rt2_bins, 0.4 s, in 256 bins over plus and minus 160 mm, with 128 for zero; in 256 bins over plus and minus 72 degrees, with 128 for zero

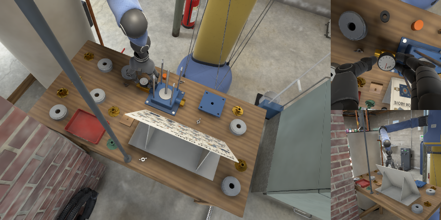R 697 -392 83, 0 0 -100, -4 100 0, 47, tips 0 -35 176, 15 34 177, -15 34 178. Base. Camera 1197 -211 900, -42 -4 -91, -23 97 6

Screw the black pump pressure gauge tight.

0 129 128 128 128 128 202 171 128 126 128 128 129 129 128 129 128 128 128 128
